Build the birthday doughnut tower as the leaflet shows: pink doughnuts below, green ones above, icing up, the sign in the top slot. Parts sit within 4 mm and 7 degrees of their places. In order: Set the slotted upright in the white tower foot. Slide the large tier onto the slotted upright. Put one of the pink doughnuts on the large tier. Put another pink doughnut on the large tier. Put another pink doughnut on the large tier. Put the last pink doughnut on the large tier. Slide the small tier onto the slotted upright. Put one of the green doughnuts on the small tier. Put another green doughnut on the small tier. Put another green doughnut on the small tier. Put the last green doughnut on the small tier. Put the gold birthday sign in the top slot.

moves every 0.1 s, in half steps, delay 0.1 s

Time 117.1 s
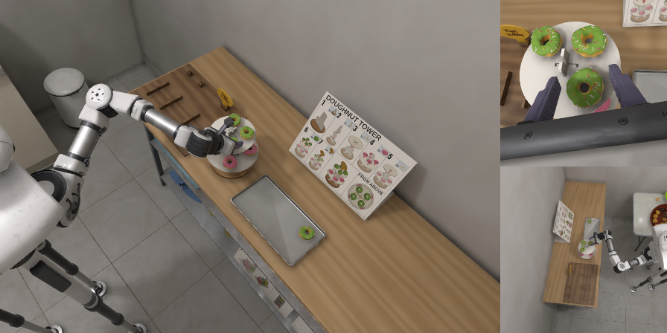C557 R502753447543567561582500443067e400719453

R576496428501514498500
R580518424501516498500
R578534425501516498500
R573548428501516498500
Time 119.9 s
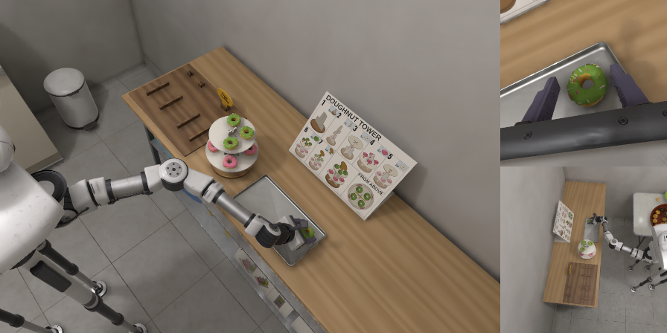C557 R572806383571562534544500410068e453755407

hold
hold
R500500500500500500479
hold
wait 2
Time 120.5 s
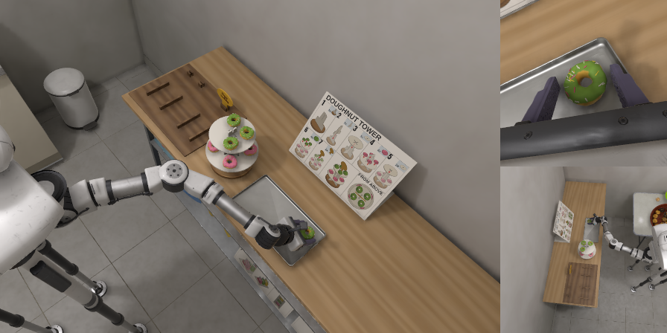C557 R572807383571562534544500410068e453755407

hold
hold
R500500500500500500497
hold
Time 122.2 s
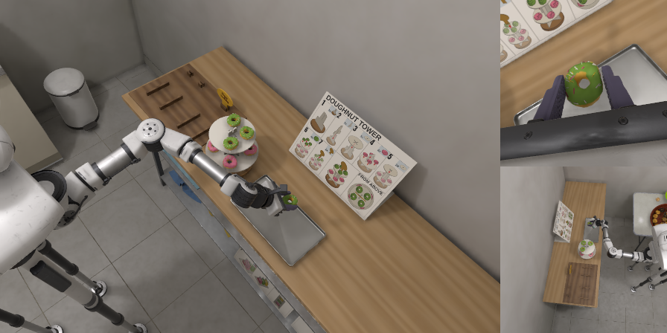C557 R550776403574562525532500405046e429734439

R436438561499512502500
R435438560499510502500
R435440560499510502500
R436440561499512502500
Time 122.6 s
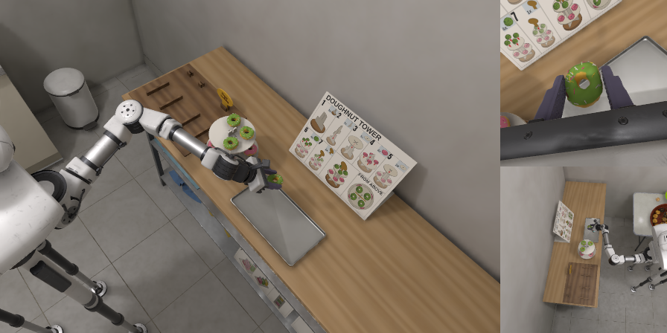C557 R536762416576563519524500403047e411727451

R435442563502512501500e410472533
R432448566502512501500e407480531
R428458567499512502500
R426472570499512502500
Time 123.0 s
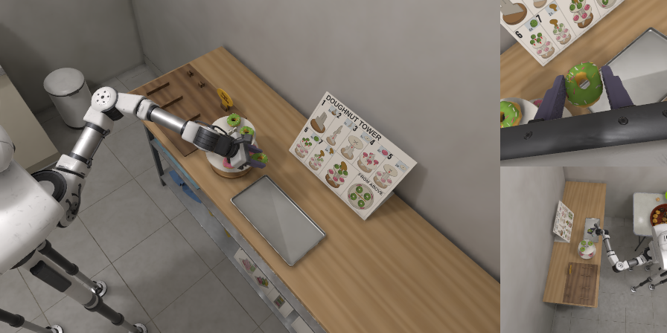C557 R522750430577563512516501401047e392724458

R424486572499510502500
R423494573499510502500
R423498573500512500500
R423500573500512500500
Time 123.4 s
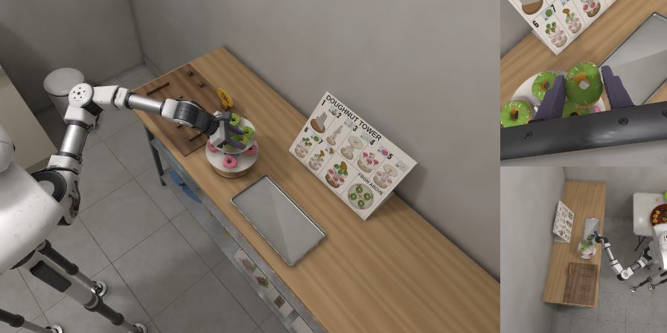C557 R505747445577563506508500400047e372730463

R423504571499512502500
R431520564499512502500
R443540554499512502500
R467548532502510501500
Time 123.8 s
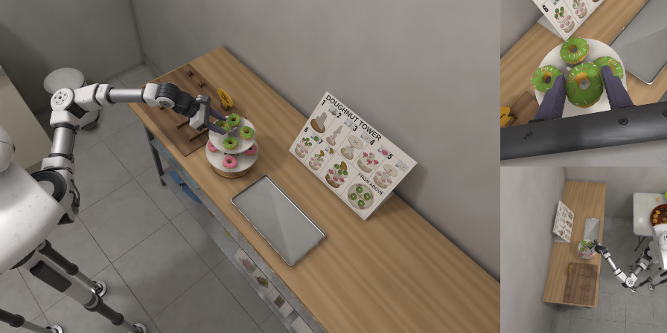C557 R489750460577563499499500400047e357740464

R488542511502506501500
R498526499
hold
hold
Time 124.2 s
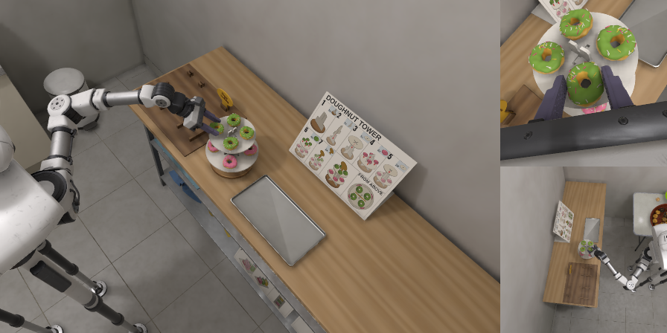C557 R486758462577564496495500400047e355744464

hold
R506506502
R509514505
R507516504
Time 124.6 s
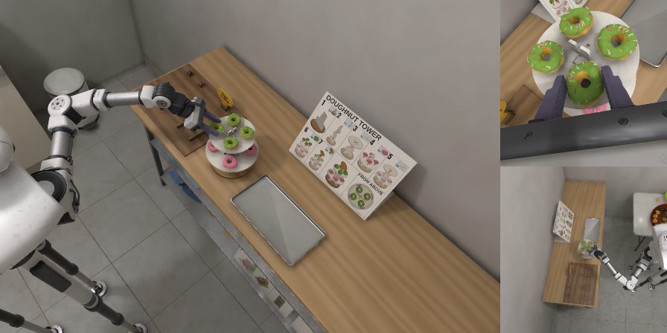C557 R487759463577564496495500400047e356745464

R503514503500500500518
R500510500
hold
hold
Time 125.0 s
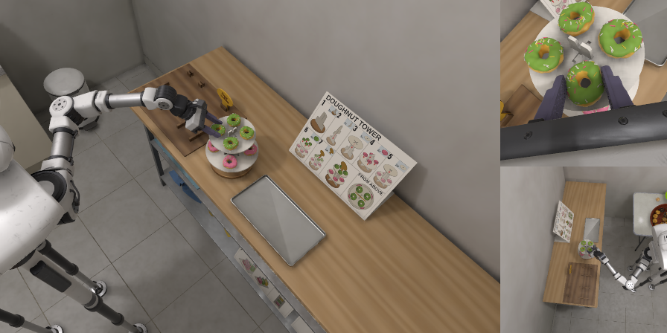C557 R488761463577564496495500400048e356746464

hold
hold
hold
hold
R500488500
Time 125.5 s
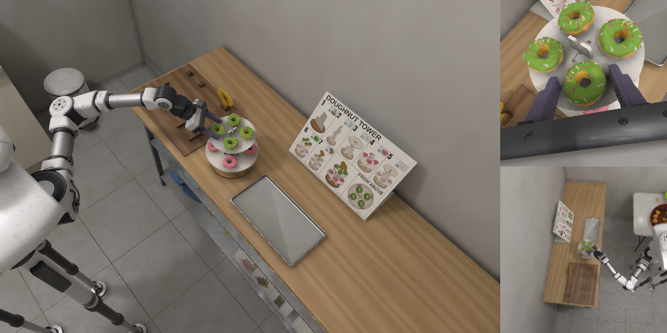C557 R488761463577564496495500400065e356746464

R500476500
R500462500
R502454501
R502458501
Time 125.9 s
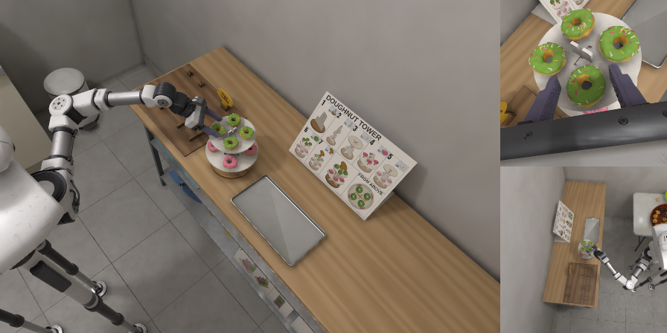C557 R488755463577564496495500400065e357742464

R500472500
R501484498
hold
hold
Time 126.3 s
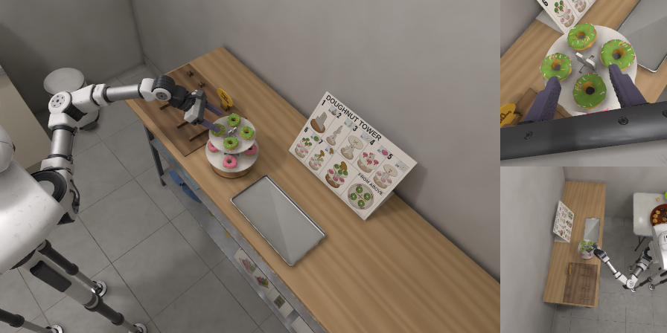C557 R488749463577564496495500400065e358740464

R499502502
hold
hold
B503499502
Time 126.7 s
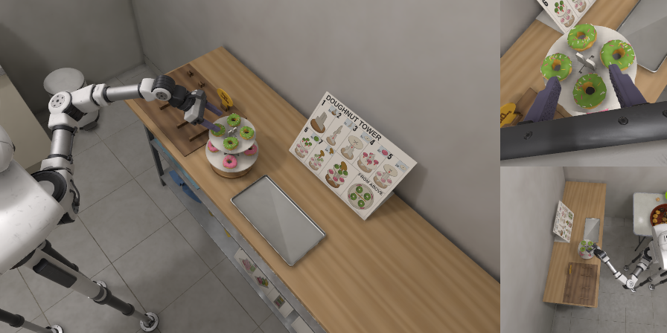C557 R488750463577564496495500400065e357740464

B513495509
B526490518
B539485527
B550482534
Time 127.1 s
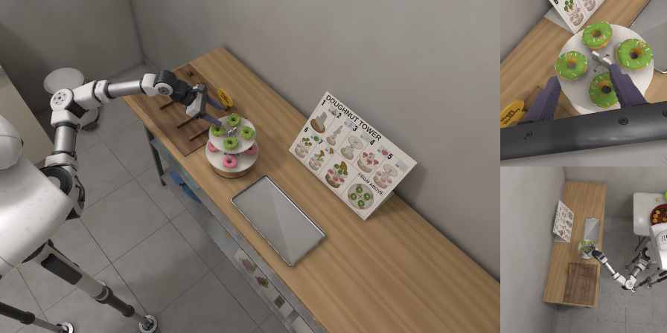C557 R490750475577564500500500400065e360740470

B556481539
B558480540
B555480538
B549482534
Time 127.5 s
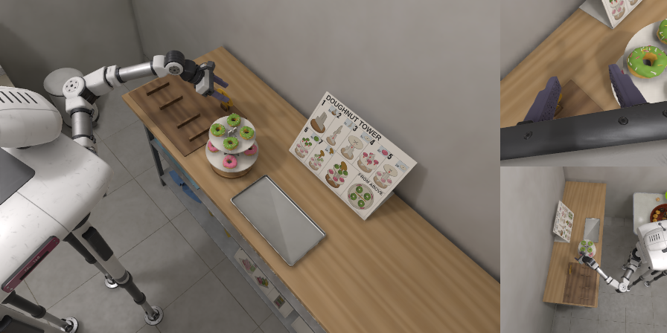C557 R494750507576564509511500401065e365740486

B540486528
B529490520
B515495511
hold
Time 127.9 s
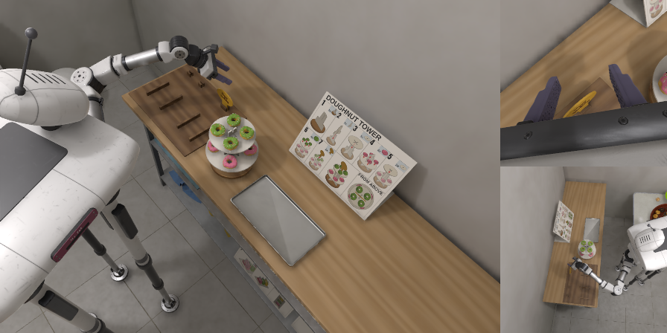C557 R495750525576564513517500402065e367740495

hold
hold
hold
hold
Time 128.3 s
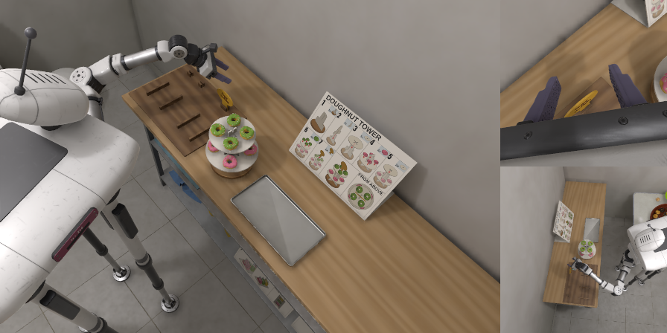C557 R494750524576564513517500402065e367740495

hold
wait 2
R498506504500506500467
R496514508500516500500
R492526513500528500500
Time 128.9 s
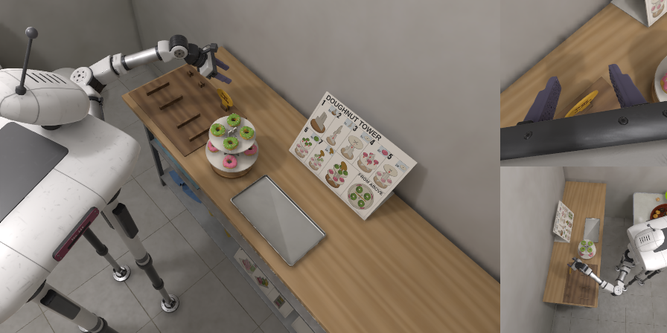C557 R494751524576564511514500401065e367743496

R490534520500538500500
R486542525500546500500
R484546526500552500500
R483548527498554501500
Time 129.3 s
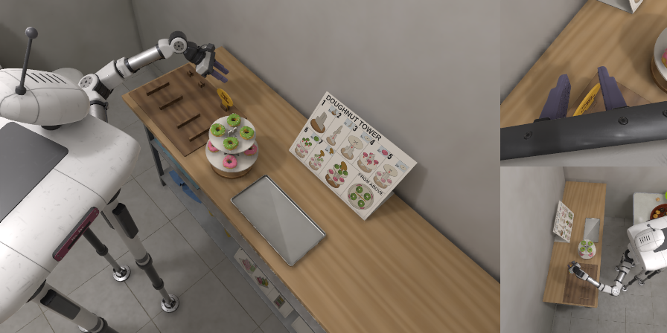C557 R491758529576564489485500401032e373755498

R483548527500556503500
R481548529501556502500
R480548527500554500500
R480544527500548500500
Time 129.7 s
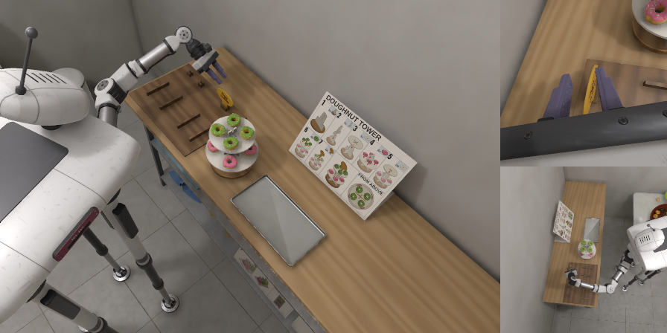C557 R487769535565564459446500416032e389758501

R482536523501542502500
R487526517501532502500
R493516510501520502500
R496508505
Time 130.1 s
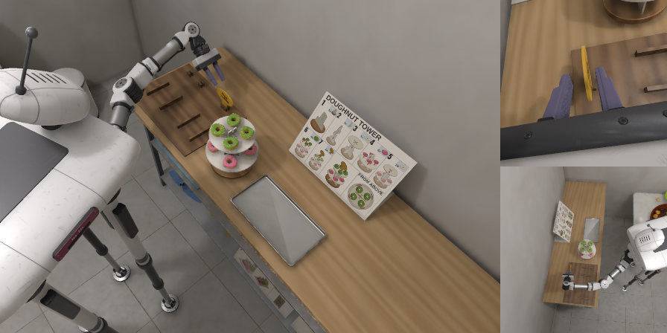C557 R484776539551564442425500434032e403755501

R498502504503502500500
hold
R500500500
hold
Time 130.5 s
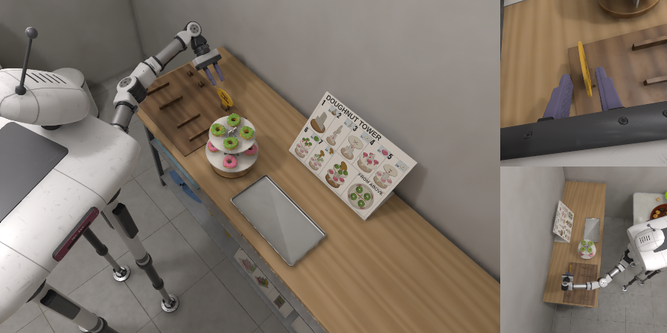C557 R483777539550564442424500435032e403755501

hold
R506516495
R513534491499498498500
R513544488
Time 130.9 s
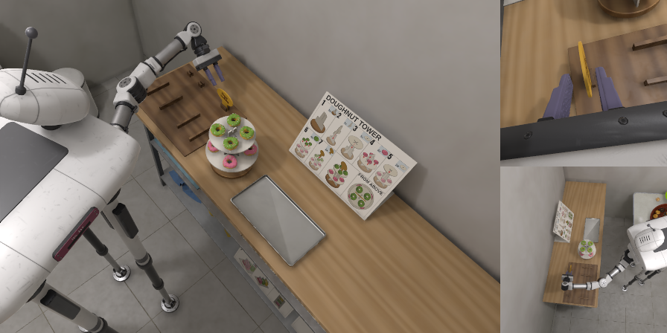C557 R484779538550564442424500435032e402757501

R512542486
R511536487
R509530489
R505518494
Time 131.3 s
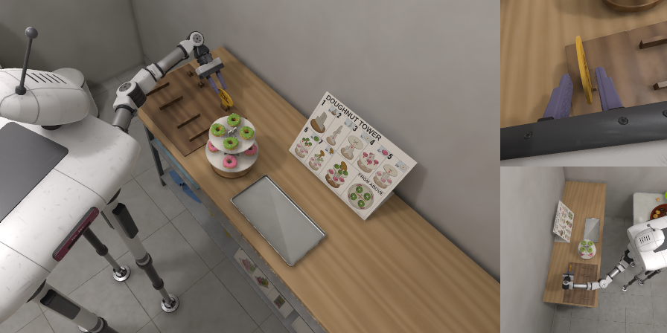C557 R487787536551564442424500435032e401763500

hold
hold
R498500501500500500468
hold
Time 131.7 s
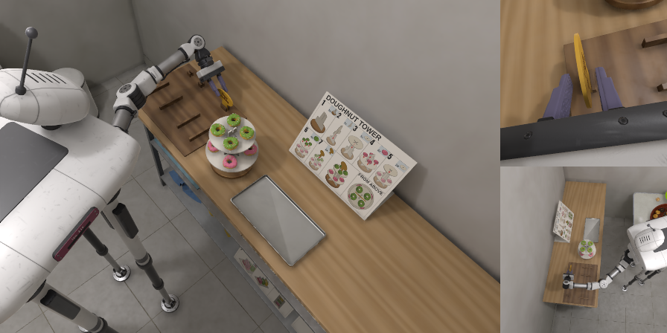C557 R487789535551564442424501435032e401763500

R500500500
hold
hold
hold
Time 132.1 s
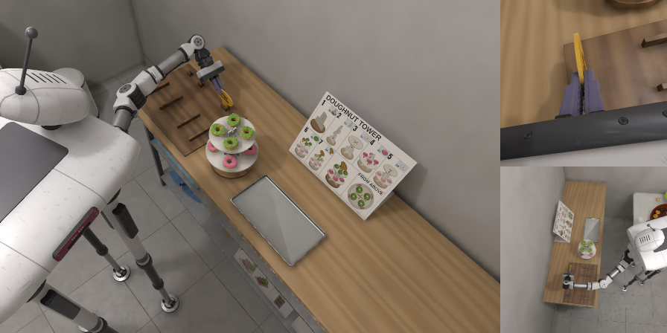C557 R487789535551564442424500435004e401763500

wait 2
R500486500
R500470500
R500458500
R500452497
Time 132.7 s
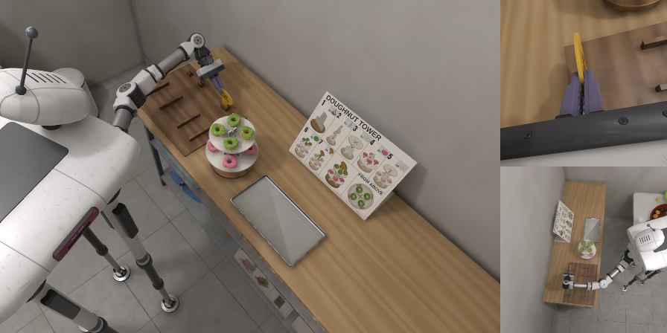C557 R487785535551564442424500435004e401761501

R503436488
R508424470
R514424448
R519430432
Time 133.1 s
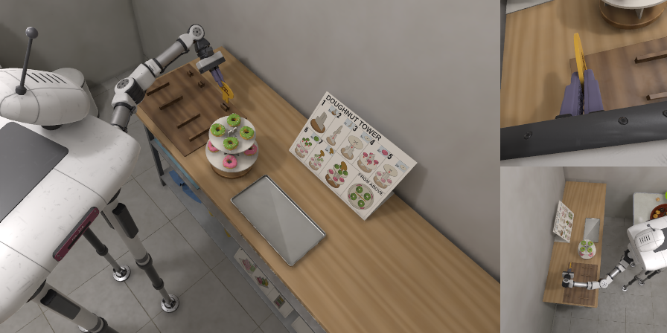C557 R488771531551564442424501434004e399755501

R522434425
R521434423
R520434422
R521434423
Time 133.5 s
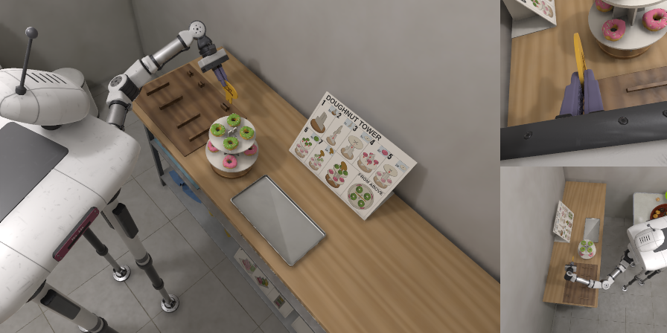C557 R493756515550564442424501435004e395752501

R521432423
R521434423
R520436422500500500500
R518440420
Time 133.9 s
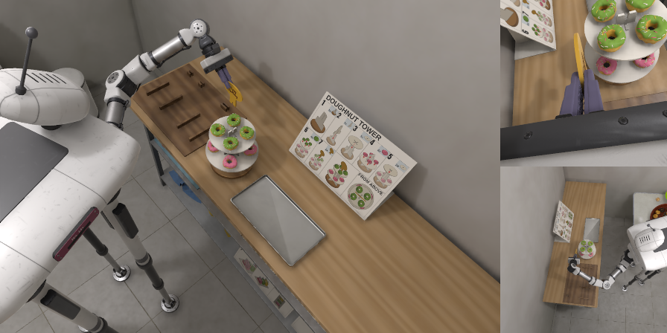C557 R497742498551564442424501435004e395746501

R511450413
R503466406
R492486404498500501500e479490498
R484502410e472498498
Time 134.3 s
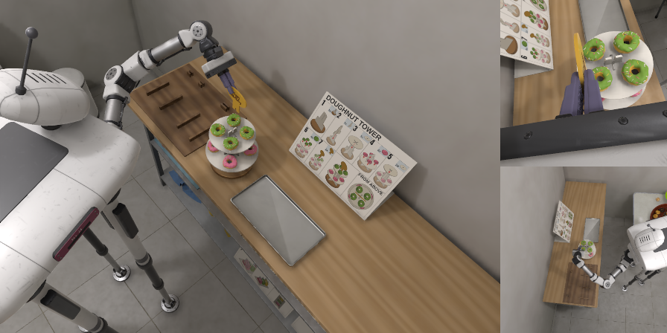C557 R500733479550564442424501434004e394741501

R484510430
R487510455
R495506479
R498502494
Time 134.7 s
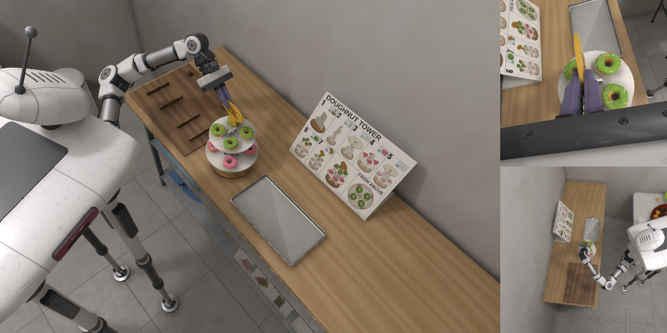C557 R497734466550564442424500434004e390742501

hold
hold
R502506499
R502510496500502500500
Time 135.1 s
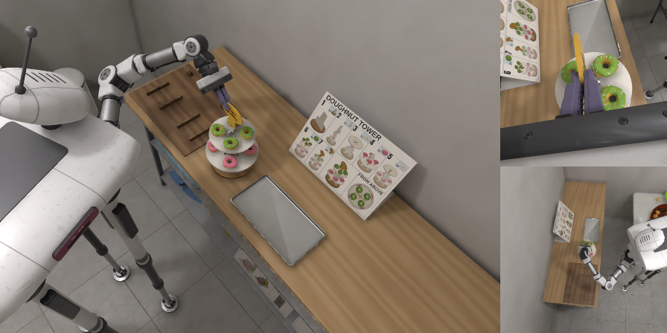C557 R497735465550564442424500435004e390743501

R502512496499502498500
R502512496499502498500
R500512497
R500514500
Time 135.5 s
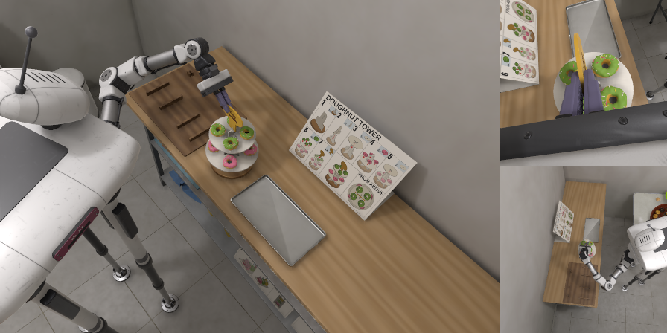C557 R497737464550564441423500436004e390745501

R498516501
R500516500
R500518500
R500518500
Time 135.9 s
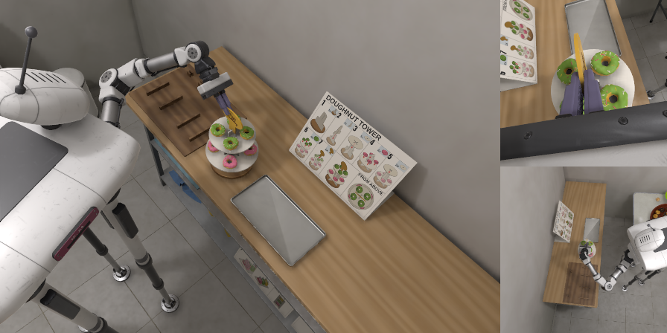C557 R497741465550564441423500436004e389747501

R500518500
R500514500
R500508500
hold
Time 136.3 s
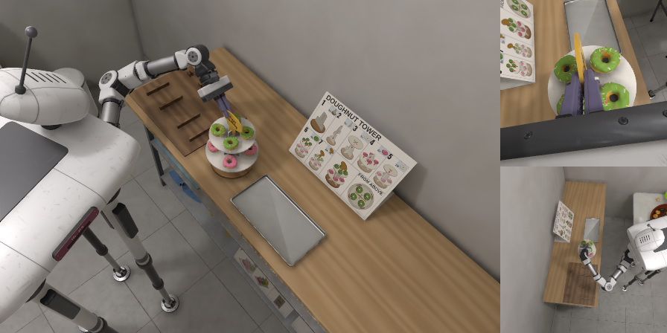C557 R497744464550564441424500436004e389749501

hold
hold
R500500500500500500518
hold
R500502500
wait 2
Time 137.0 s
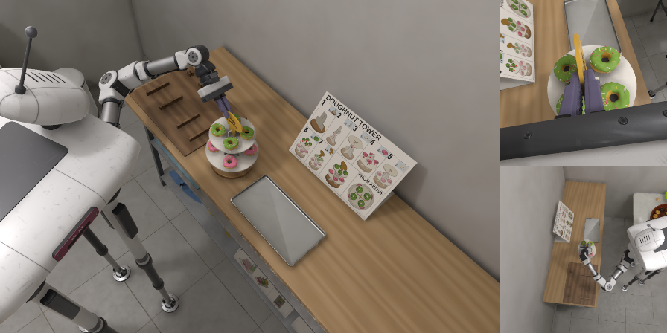C557 R497744464550564441424500436020e389749501

hold
R495492506
R486480518
R471462531
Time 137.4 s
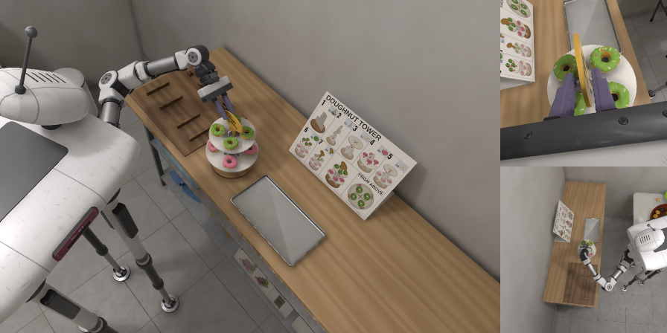C557 R496743465550564441424500436022e388748501

R455444543
R442430542
R435426533
R442434519
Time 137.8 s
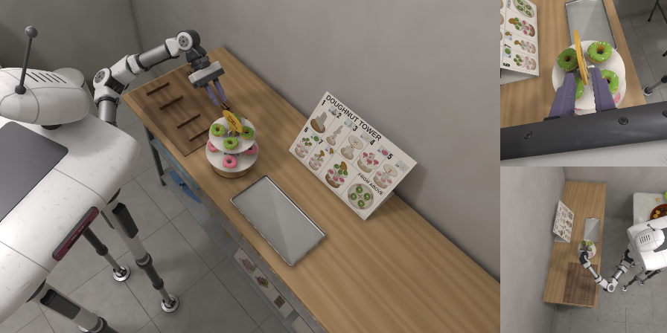C557 R486730474550563441424500436022e382743500

R457452512
R475472506
R490488503
hold
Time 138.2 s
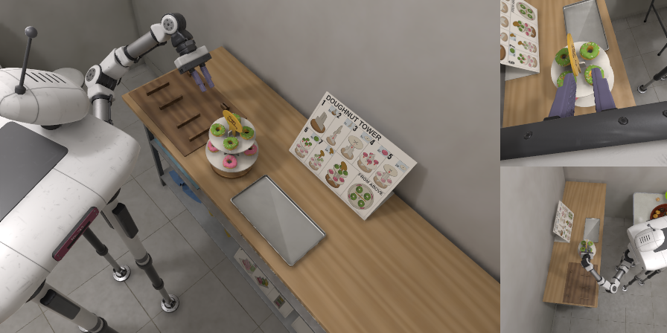C557 R477721476550564441424500436022e379740499

hold
hold
hold
hold
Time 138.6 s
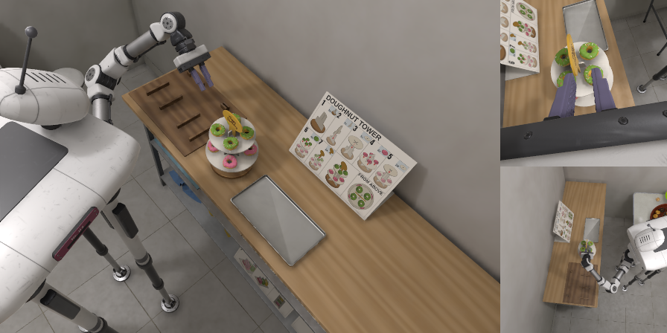C557 R477721476550564441423500436022e379740499

hold
hold
hold
hold
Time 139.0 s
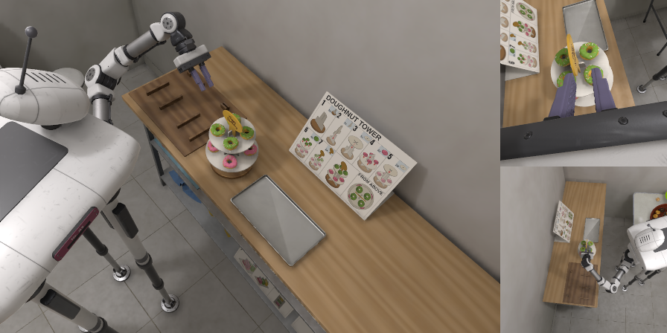C557 R478721476550564441423500436022e379740499

done
